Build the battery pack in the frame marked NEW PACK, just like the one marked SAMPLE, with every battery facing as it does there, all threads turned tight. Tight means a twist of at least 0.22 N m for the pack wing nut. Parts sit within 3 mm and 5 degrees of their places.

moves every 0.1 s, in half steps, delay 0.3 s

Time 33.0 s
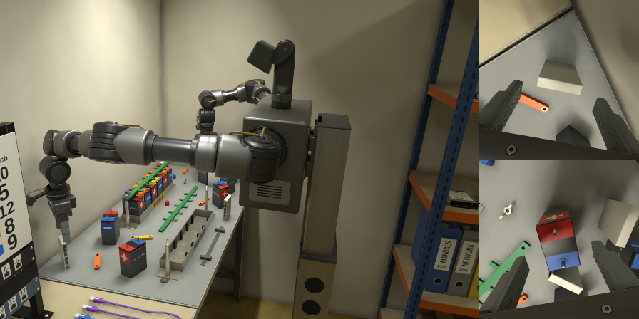C520 R462657681500600500569500572075e520570686 L368660500500600500441500581084e420575473

R500542498
R502566500498498499500
R500574498
R500560500
R500536500500500502460
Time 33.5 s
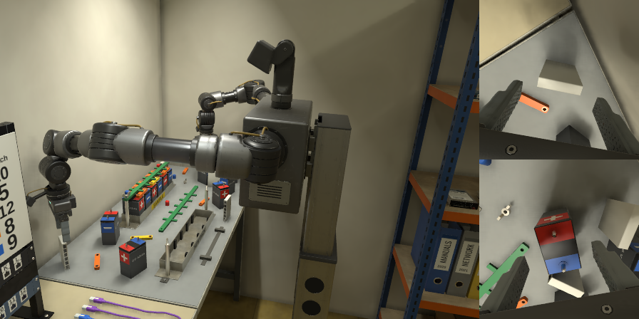C520 R462662681500600500569500572075e518573686 L368660500500600500441500581084e420575473

hold
hold
hold
hold
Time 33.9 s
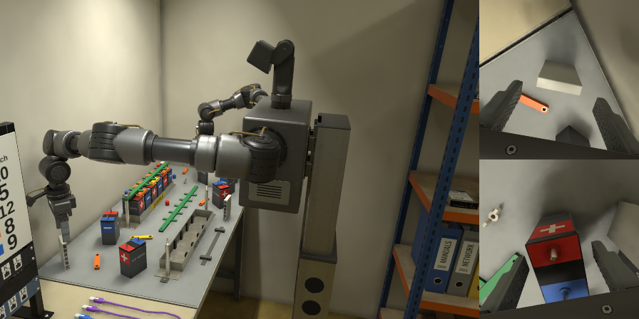C520 R462672681500600499569500573075e517576685 L367661500500600500441500581084e420575473

hold
R500498500
R500482500
R500458500e506474501
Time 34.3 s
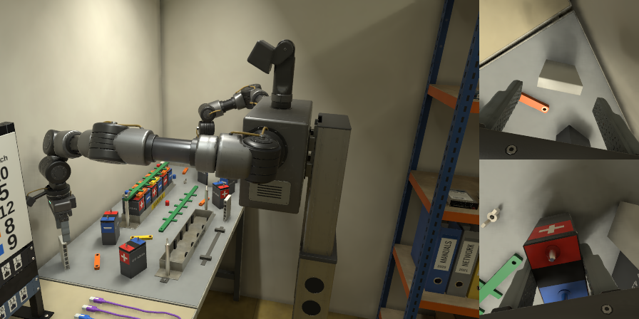C520 R462672681500600500569500573047e517577686 L368660500500600500441500581084e420575473

R498416499e510460500
R499376496e516450500
R501360485e516436496
R500364473500498500500e513424493
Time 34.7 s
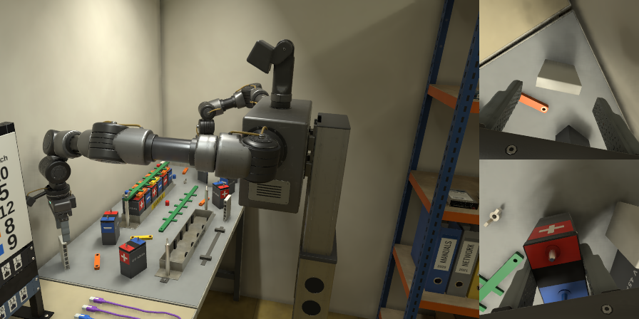C520 R462668682500600499569500573047e518575686 L367660500500600500441500581084e420575473

R501398442500494500500e499428488
R499428410500488500500e488438484
R500458377502484500500e471454482
R500472358500482500500e456462477
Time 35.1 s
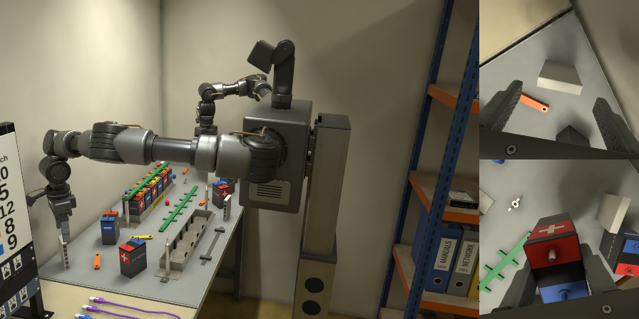C520 R462643677500600499568501573047e521561685 L368660500500600500441500581084e420575473

R500478350500482500500e442464472
R501482348500482500500e428464463
R500482350500480500500e415462454
R499482348498480500500e406462442
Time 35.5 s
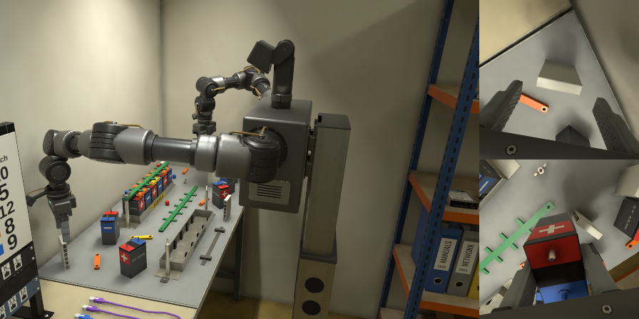C520 R462637653500600500560500580047e514553681 L367660500500600500441500581084e420575473

R499482348498482499500e399458429
R501482348500482498500e394458416
R501484348500480500500e393458402
R501488348500480500500e394464389
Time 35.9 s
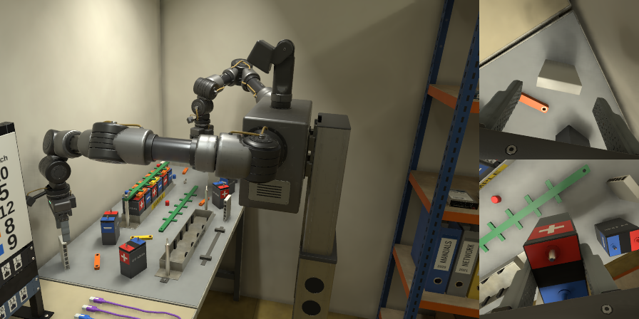C520 R462635625500600500550500587047e497546671 L367661500500600500441500581084e420575473

R502500350498482500500e398474378
R503514354498482500500e400490369
R500536360498482500500e402514369
R501556364498484500500e404538362
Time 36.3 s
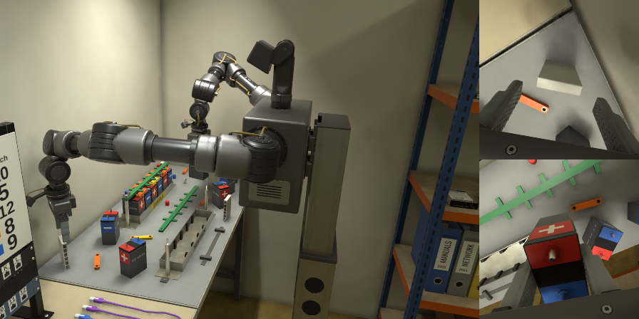C520 R462634598500600501539499592047e477539651 L367661500500600500441500581084e420575473

R501570370500484498500e412556360
R501576372500484498500e424566360
R501576383500486500500e440570368
R503572397498488500500e459564384
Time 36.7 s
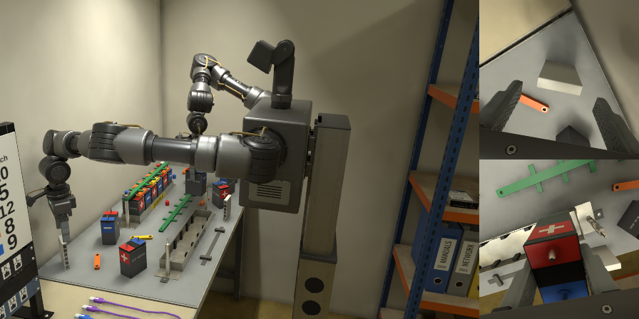C520 R462643573500600500529500596047e459545626 L367661500500600500441500581084e420575473

R504554427498492500500
R502536454498494500500
R502516481
hold
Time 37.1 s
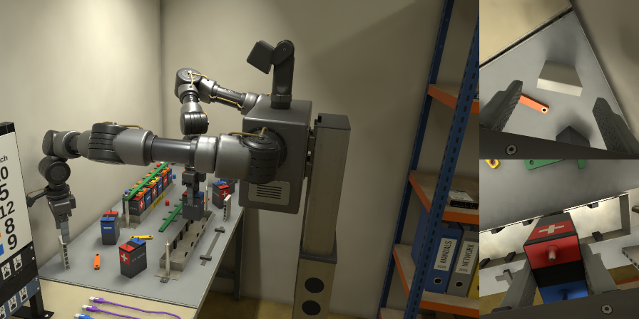C520 R463657553500600500521500598047e450557604 L367661500500600500441500581084e420575473

hold
hold
hold
R500502498 L500510500
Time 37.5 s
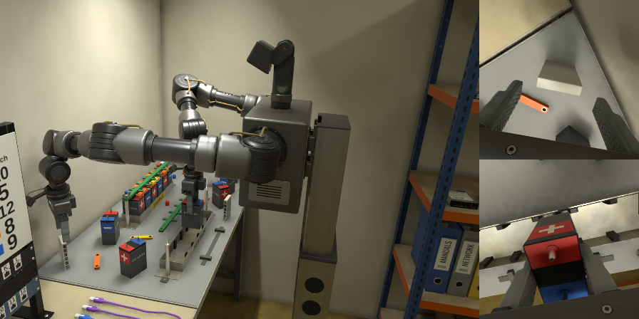C520 R463660551500600500520500598047e449559601 L367661500500600500441500581084e420575473

R500508500 L500520500500498502500
R502518500 L502528500
R502526500 L501530498
R501534498 L501532498
R502538500 L500534500
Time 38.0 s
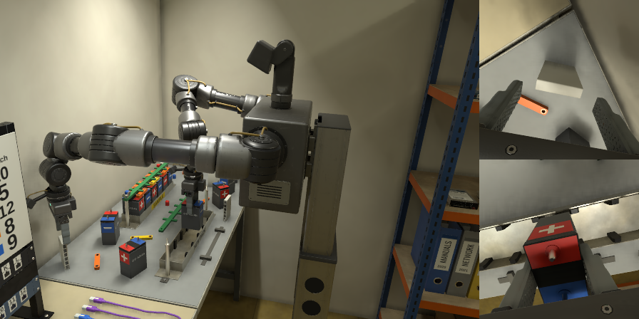C520 R463662551500600500520500598047e449561601 L367664500500600500441500581084e420577472

R502534500 L500530502
R502524500 L500522500
R500512500 L501514498
R502508500500500500512 L501510498500500500469
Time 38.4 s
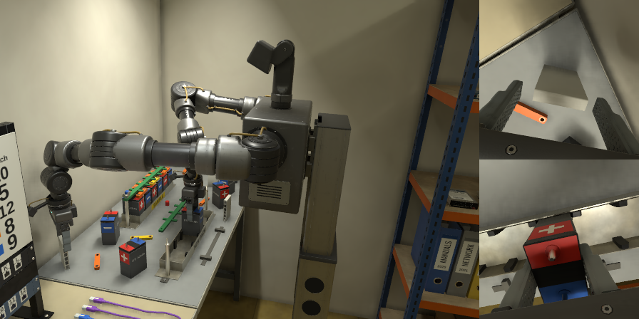C520 R463669551500600500520500598047e448567600 L367669500500600500441500581084e420580473

R502506500 L502504500
hold
hold
hold
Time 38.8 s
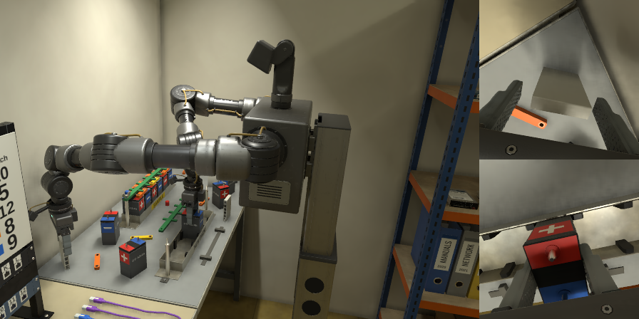C520 R463672551500600500520500598054e447570600 L368672500500600500441500581079e420583474

hold
R502496500 L500496500
R500482500 L500486500500500500497
R500462500 L507474503500504500500
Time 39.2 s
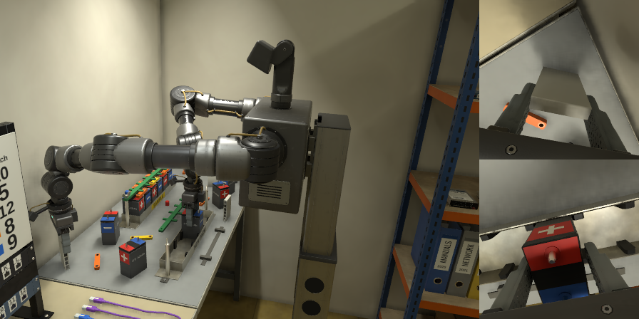C520 R463672551500600500520500598059e447571600 L368672500500600500441500581056e420583474

R500430500 L539460518500528500500
R502410508500504500525e516418515 L578452535502558501500
R507412546500522500500e523418554 L608450551502580501500
R509430592500546500500e531434599 L624454555502590500500e505436452
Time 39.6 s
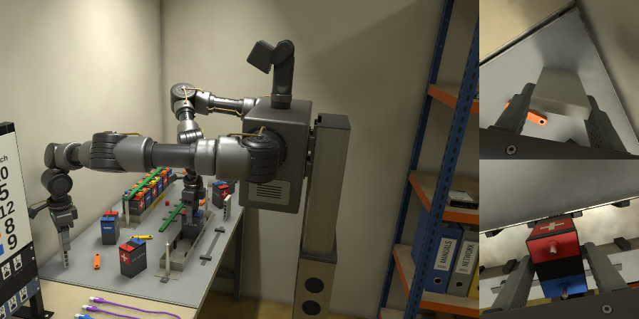C520 R463666551500600500520500598059e448565601 L369669501500600500445500584056e420579471

R512454631500564500500e540458635 L629460558501594498500e507440478
R511470645500570500500e551472646 L630462562501596498500e506446492
R514484647500570500500e561486648 L629464560501594498500e508456506
R515490642501572498500e574494649 L631464558503596497500e507458519
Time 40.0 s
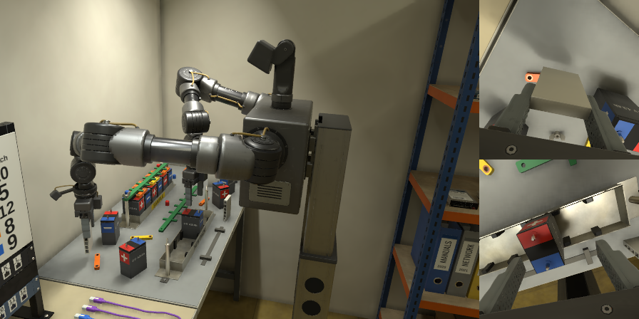C520 R464652564500600500543500590084e453552617 L391660510499600502497498600056e421568461

R516498640501572498500e585502644 L628464554503594497500
R517504642500572500500e598512639 L628462556503596495500
R515510642500570500500e609518633 L629462558501594496500
R513512645500570500500e621522624 L631462558501596496500
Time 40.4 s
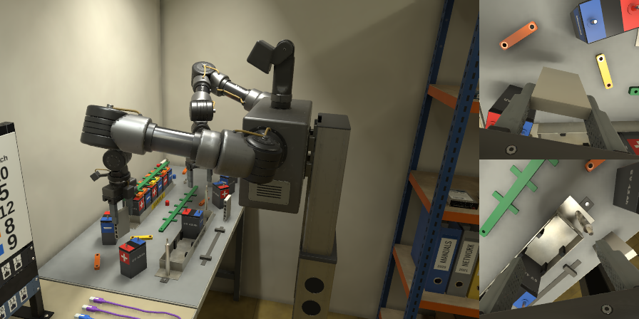C520 R466649591500600500579500561084e467551645 L415653521501600503556497583056e422560463

R513512645502570500500 L631464558499596496500
R515512644502572500500 L628466554499594496500
R515512642502572500500 L619472550499588496500
R515514642502572500500 L603484544501576496500
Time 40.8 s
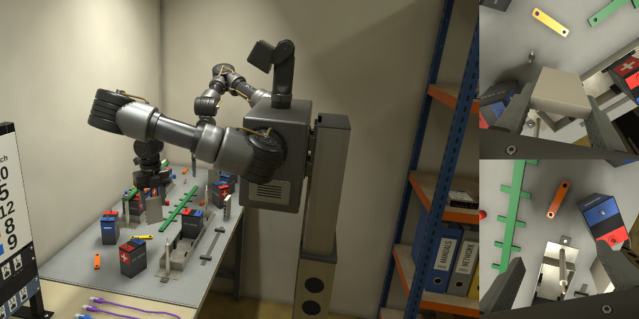C520 R469652619500600499598500520084e489555669 L438646532504600502593495536056e424552475

R513514643502572500500e614530549 L573496532501554496500
R511512643502572500500e603530537 L543506519500532498500
R511512643502572500500e593530528 L518506506500514498500
R512512641502570500500e579530521
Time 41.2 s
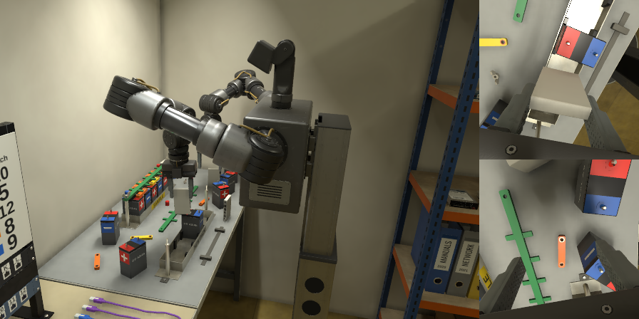C520 R472654645500600499596499473084e513562683 L458642540506600499599494486056e428548491

R512512641502570501500e560526513
R511512643502570501500e547520509
R511514635502568500500
R510514623502560500500
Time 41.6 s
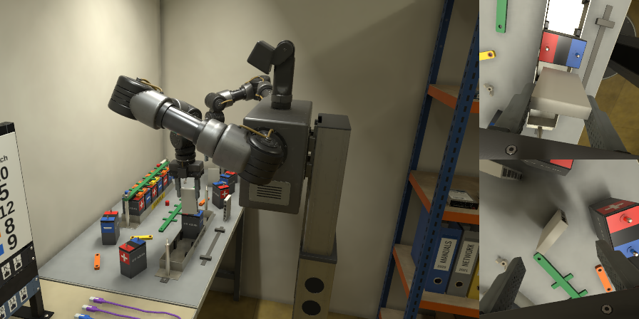C520 R474657672500600499573499432084e529567687 L460643541507600499598493480056e429549493

R504512589502544500500
R501510557502528501500
R498504525
hold
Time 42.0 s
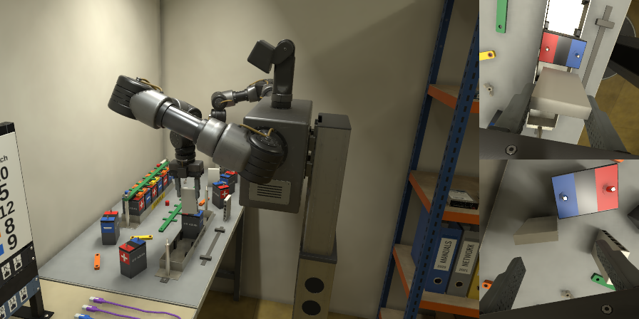C520 R477660695500600499541499409084e533570688 L460643541507600499598493480056e428549493

R498498500502500500500
hold
hold
R498506499 L500520500500500502500
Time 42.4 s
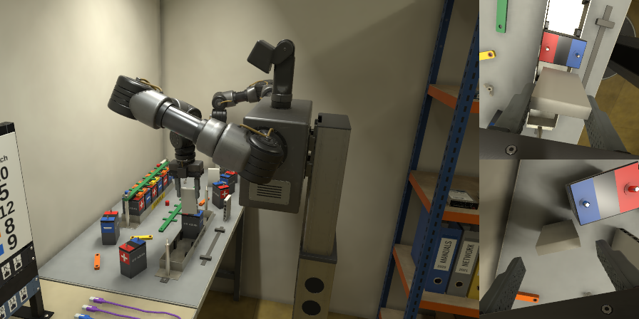C520 R477660699500600499536500407084e533571688 L460643541507600499598493480056e428549493

R498512499 L500542500
R498516499 L500570500
R498514500 L498584500
R500514500 L499578502
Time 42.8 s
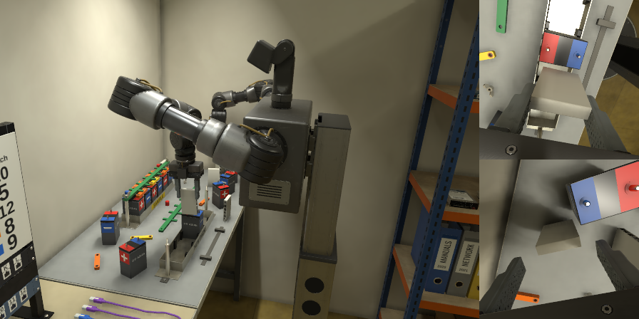C520 R476661698500600500536500407084e532571688 L460646541506600499598494480056e428551494

R500516500 L501562504
R502518500 L501538504e501526514
R500520500 L502524501
R500520500e500514502 L498512500
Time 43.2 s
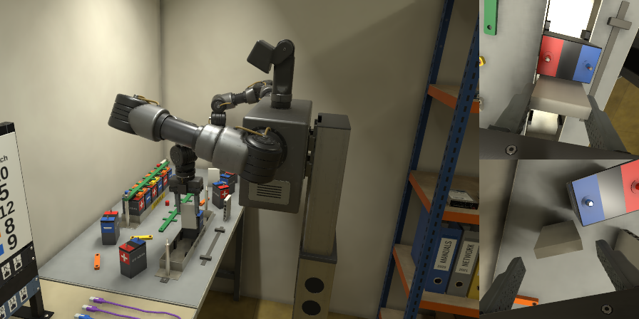C520 R476664699500600500536500407084e531572688 L460661542506600499598494480056e426563498

R500522500502500500500e500518502 L496506501
R500522500 L498504500501500504500
R500520498 L504508499502500510500
R500514498 L506514499503500512500
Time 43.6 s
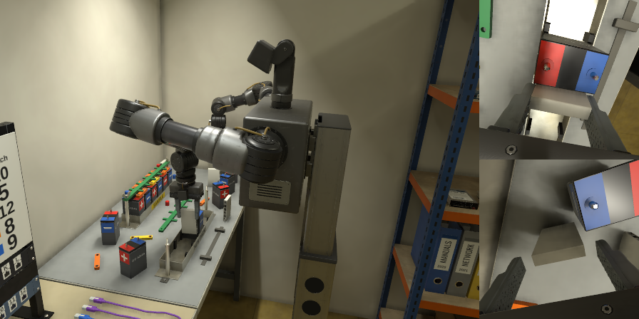C520 R476668699500600500536500407084e530574688 L460664542506600499598494480056e426565498

R500508500 L506520499502500510500
R500506500 L503528497
R500504500 L501532498500500502500
R500504500 L500528500
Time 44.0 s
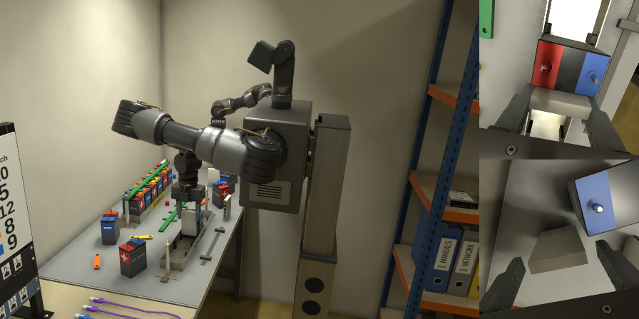C520 R476671699500600501536501407084e530575688 L461666542500600500598500480056e427566501

R500502500500500500469 L500518500500500500512
L502510500
hold
hold
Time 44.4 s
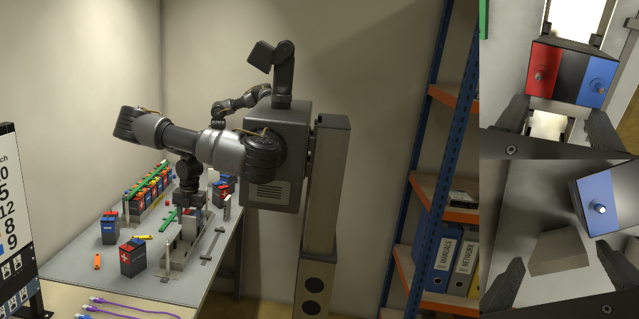C520 R476672699500600501536500407084e529576688 L461672542500600500598500480056e427571503

hold
R500500500
R500498500 L500496500
R500484500500500500497 L500480498
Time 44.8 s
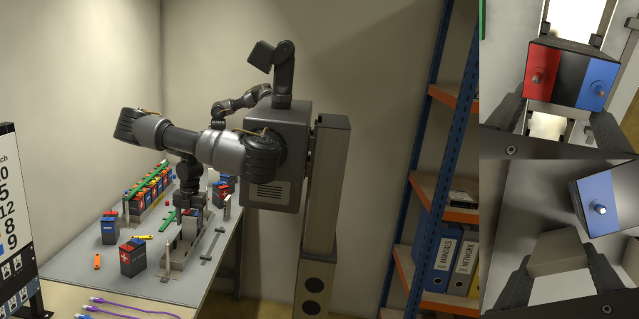C520 R476672699500600501536500407056e529576688 L461672542500600500598500480068e427571503

R499462494500496500500 L500460498
R498430472500478500500 L500432498
R495406446500454500500 L496416499500494500530
R494392423500436500500 L458426497500466500500
R492390412500426500500e505460497 L415450495500434500500
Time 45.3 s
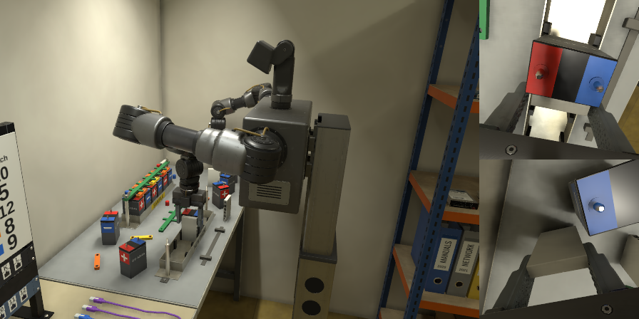C520 R476668698500600501538500407056e531574688 L461667542500600500598500480068e427566501

R490408404500420500500e497450495 L383478492500412500500
R487430400500414500500e484450492 L373494495500408500500
R488458396500410500500e475456491 L375502494500406500500
R491476393500406500500 L377502494500406500500
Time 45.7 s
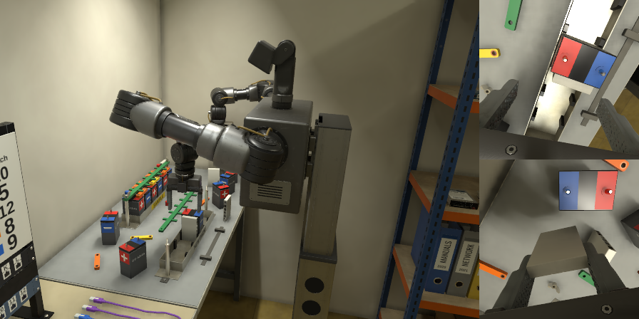C520 R475649684499600501572502430056e533567688 L451655542499600500600501507098e426558492

R491484389500404500500 L377500494500404502500
R490486387498404500500 L377502494500406502500
R488486386498404500500 L373502495500406502500
R488488386498404500500 L375502494500408502500
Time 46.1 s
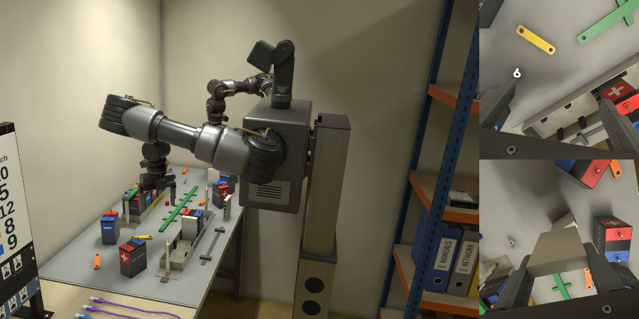C520 R473641665498600501598502481056e528560686 L428655540500600500577500564098e423561485

R490488387498404500500e427456468 L386504496500414502500
R490488385498404499500e417456462 L399506497500420502500
R492486385498404499500e413458455 L425508497500442502500
R490488385498404499500e411466451 L452510499500464500500
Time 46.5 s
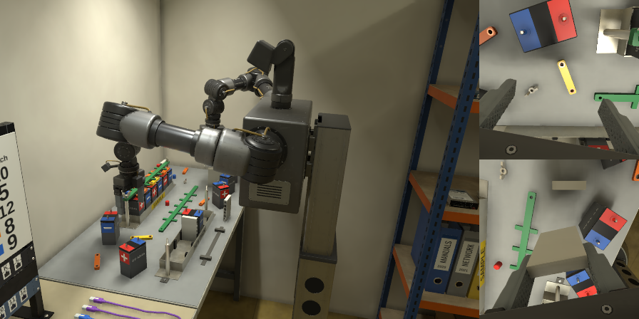C520 R471638644497600500591503542056e515554682 L404655539500600500526500597098e422566486

R490488387496406501500e415464444 L477508499500484500500
R492488387496404501500
R492488387496406499500
R492490387498406499500
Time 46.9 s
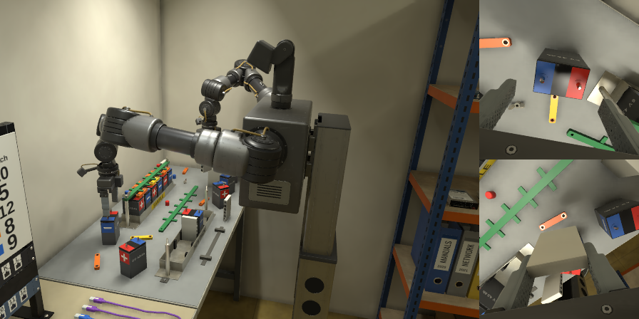C520 R469636623498600498549503587056e499546672 L391657538501600500491500600098e423569490

R491496389498406499500
R491504389498404499500e412488406
R491512389498404499500e413496399
R491518389498406499500e417502392
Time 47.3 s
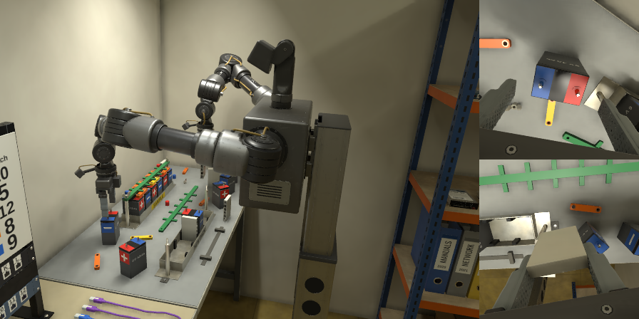C520 R467634602501600496490504599056e482541657 L391657538500600500490500599098e423570490

R491522391498406499500e423510391
R491524393498408499500e431514389
R493524401498414500500
R494526411498424500500
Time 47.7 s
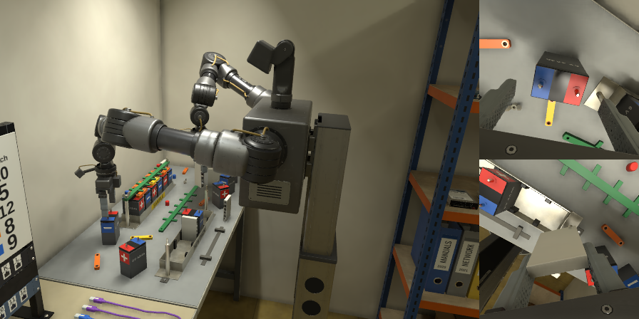C520 R466636584504600496439505579056e469541642 L390657539500600500490500599098e423569490

R496524437498446500500
R498520464498468500500
R499512486498486500500
R499506496500494500500
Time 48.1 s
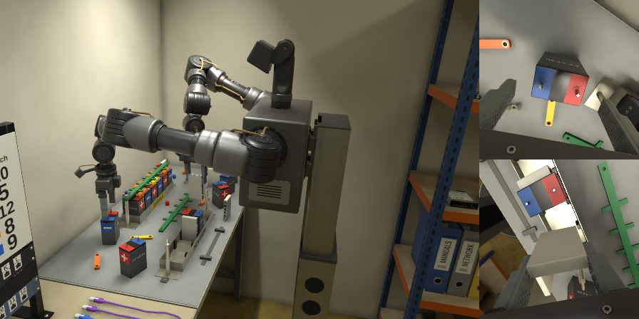C520 R464641563507600499405507529056e456545618 L390657538500600500490500599098e423569490

R500500500
hold
hold
hold
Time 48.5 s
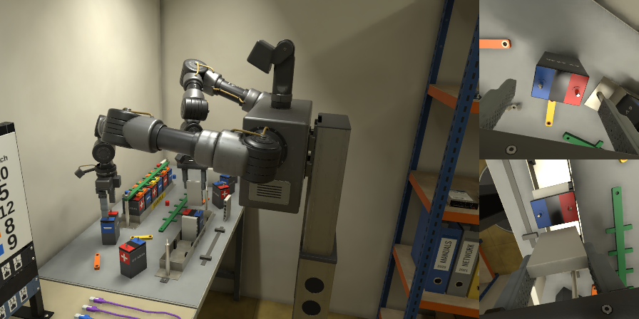C520 R464643560507600499402507519056e455546616 L391657539500600500490500599098e423569490

R500518502 L500506502
R500538502498500499500 L500512502
R502568500 L500520500
R500582498498500500500 L498520499
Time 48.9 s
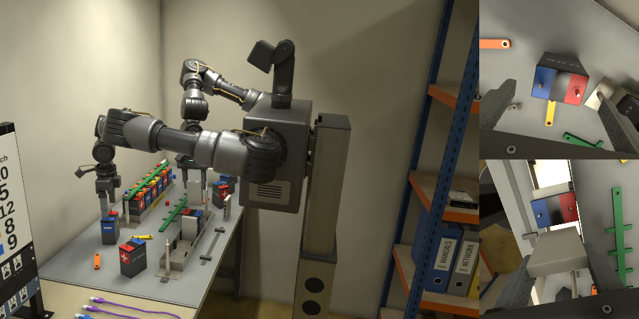C520 R464643560507600499402507519056e455546616 L390657538500600500490500599098e423569490

R501580496e480564486 L500520498
R499560496e488546482 L500520500500500502500
R499538496 L502522500
R501524498 L502524500
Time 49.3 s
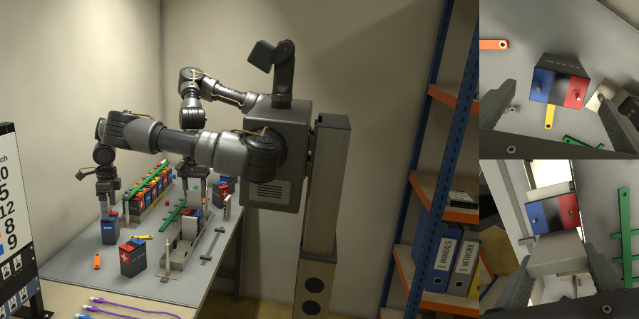C520 R464656560507600498402508519056e451559614 L390660539500600500490500599098e423572491

R498512500 L500526500
R496506501 L500528500
R498506499501500504500 L500530500
R503508497502500510500 L500528500
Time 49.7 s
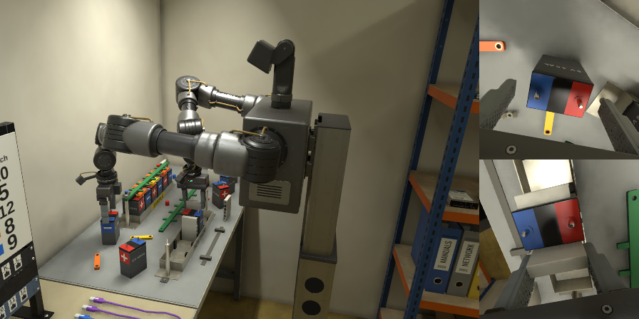C520 R464663560507600498402507519056e450564613 L390665539499600500490500599098e423575491

R508514498503500512500 L500520500
R508520498502500510500 L500512500
R504528499 L500506498
R502532500500500502497 L500506500
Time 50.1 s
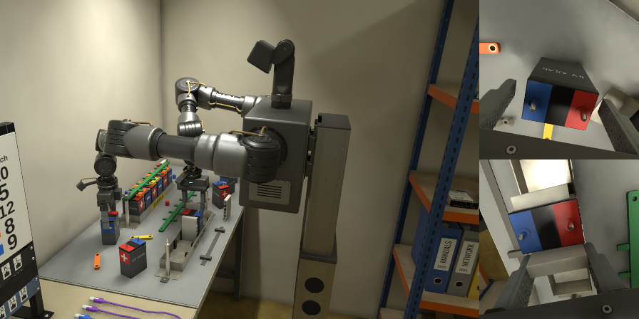C520 R464665560505600499402505519056e449564612 L390670539499600500490500599098e423578491

R500528500 L500504500
R502518500500500500512 L500504500500500500460
R502508500 L500502500
hold
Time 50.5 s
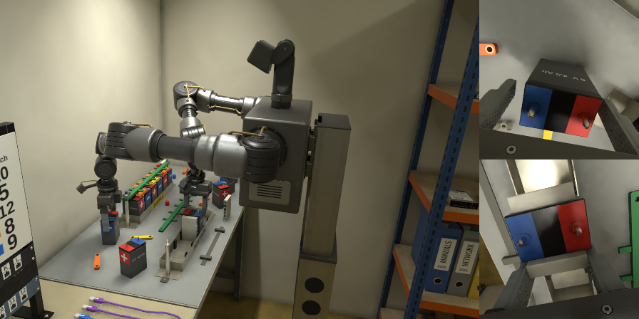C520 R465670560500600499402500519056e448570609 L390672539499600500490500599098e423579492

hold
hold
R500500500
R500498500 L500498500
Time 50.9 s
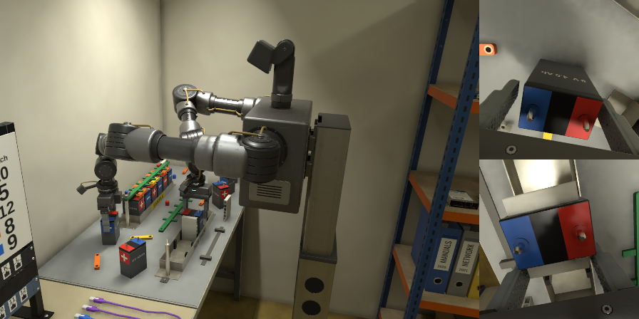C520 R465672559500600500402500519068e448571609 L390672539499600500490500599077e423580492

R500484500 L500486500
R500464500 L506470499500506500500
R500434500 L538446497500532500500e493444471
R499416506500502500516 L581430495500560500500
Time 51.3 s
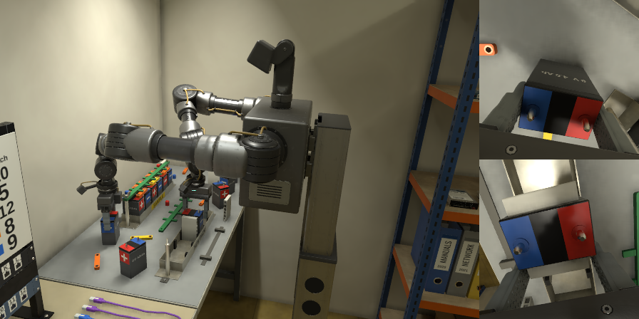C520 R465672559500600500402500519068e448570609 L390672539499600500490500599070e423580492

R485420541498516500500 L616422494500584500500
R468440581496530501500 L625426491500592500500
R451464614495542503500e556470641 L626430493500596500500
R444480628495544503500e564486643 L626436495498598499500
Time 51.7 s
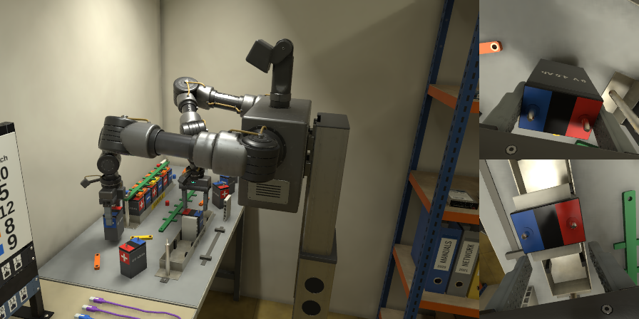C520 R464659560500600499402501520069e451558613 L399663538499600500514500599070e422568485

R442488629495546503500e570496634 L626436495498598499500
R443488626495546503500e573502620 L627436491500598498500
R443488624495548503500e576502607 L629446490500598498500
R445490624497546505500 L627460489500596498500
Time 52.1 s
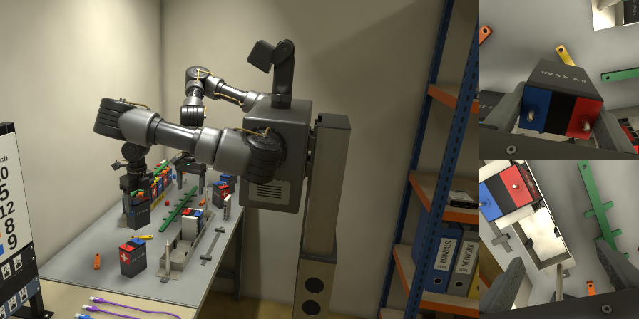C520 R455653581498600496411500545084e462554640 L422652537499600500569501572070e423556480

R443490626497546505500 L618480493500592500500e519468539
R442490629497546505500 L603494494500582500500e516480543
R441488627497546505500 L575504497500560498500e513494540
R442488629497546507500 L549506497500536498500e508500527
